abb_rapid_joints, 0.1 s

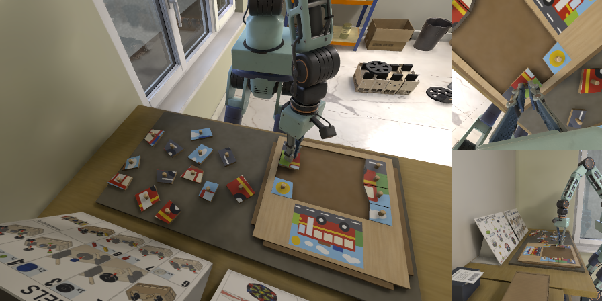R joints -8 34 19 119 -20 30 -19, 413 179 61, 0 1 -100, 88 -47 0, 11. Torso joints 369. Base. Camera 825 151 576, -57 -25 -78, -32 94 -7
MoveAbsJ [-8.5,33.6,19.3,118.8,-20.5,30.3,-19.4], vmax, fine, tool0;
g_MoveTo 10.6;
Set_torso [368.5];
Set_base [0.0,0.0,0.0];

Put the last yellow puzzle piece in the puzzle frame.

MoveAbsJ [-8.7,33.9,19.1,119.0,-20.7,29.8,-19.2], vmax, fine, tool0;
g_MoveTo 0.0;
